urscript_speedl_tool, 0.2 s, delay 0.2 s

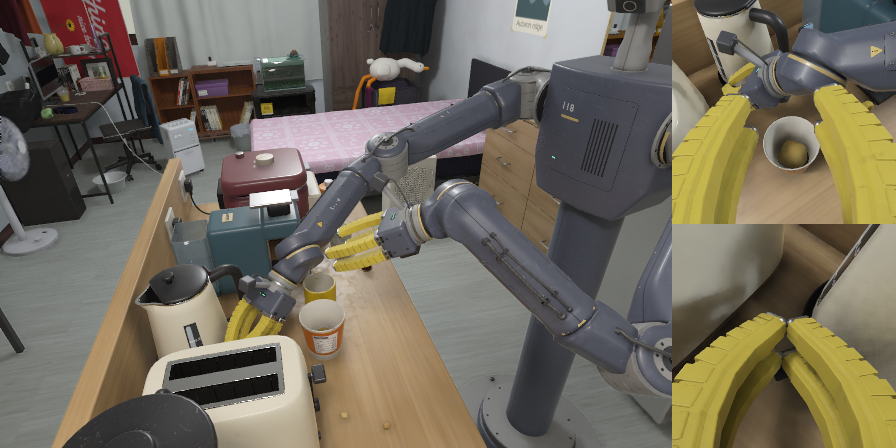R -234 652 590, -56 60 -57, -71 0 70, 0. L -15 446 646, -84 47 28, 31 -1 95, 47. Camera 723, -2 52 86, 100 5 0

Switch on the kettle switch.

speedl(in_tool([-0.028, -0.003, 0.020, 0.00, 0.00, 0.00]), a=5) # right
rq_move(254) # right
speedl(in_tool([0.000, 0.000, 0.000, 0.00, 0.00, 0.00]), a=5) # left
rq_move(149) # left
